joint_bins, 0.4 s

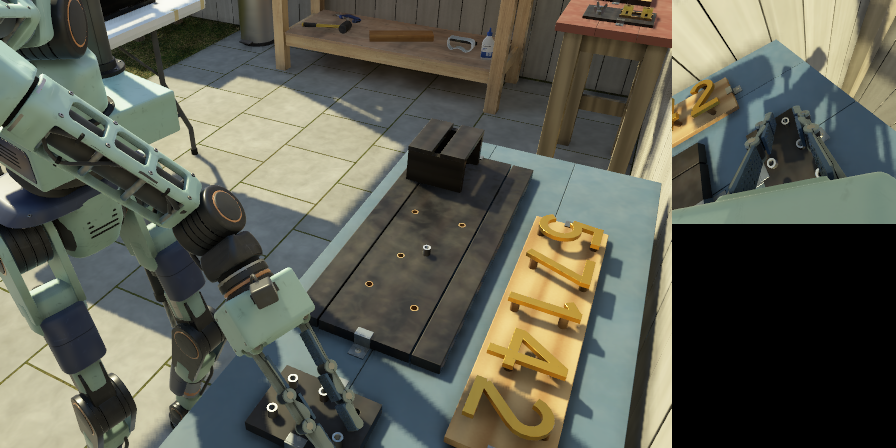R joints 48 67 47 113 21 -44 122, 675 -98 34, 78 -12 -61, -15 -99 -1, 32. Torso joints 427. Base. Camera 940 -419 633, -51 62 -60, 78 63 0

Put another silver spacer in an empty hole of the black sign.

128 130 127 127 126 127 128 60 128 128 128 128
